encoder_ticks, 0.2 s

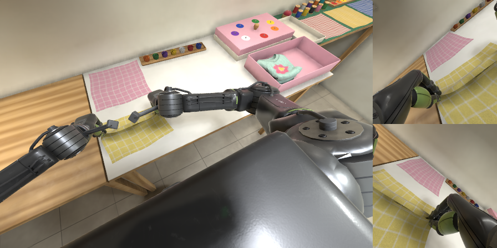R joints 46 35 -69 123 14 -90 73, 446 -88 61, 11 1 -99, 99 0 11, 0, tips 15 38 124, 22 49 125, 5 47 125, -12 47 122, -28 49 109. L joints 53 46 -76 124 21 -81 74, 451 138 62, 9 1 -100, -99 4 -9, 0, tips 15 -40 125, 23 -50 125, 4 -48 126, -13 -47 122, -28 -49 109. Torso joints 398. Base. Head -27 60. Camera 81 -30 570, 44 -23 -87, -46 -89 0
2569,2441,1265,3443,2212,1023,2876,0,15,38,124,22,49,125,5,47,125,-12,47,122,-28,49,109,2655,2567,1188,3460,2291,1124,2893,0,15,-40,125,23,-50,125,4,-48,126,-13,-47,122,-28,-49,109,398,0,0,2048,1736,2734

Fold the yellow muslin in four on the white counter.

2570,2441,1267,3444,2214,1022,2875,0,17,55,118,20,40,122,5,42,123,-12,48,122,-28,50,109,2656,2568,1189,3463,2290,1124,2894,0,17,-61,117,20,-38,122,4,-42,123,-13,-47,122,-28,-49,109,398,0,0,2048,1736,2734
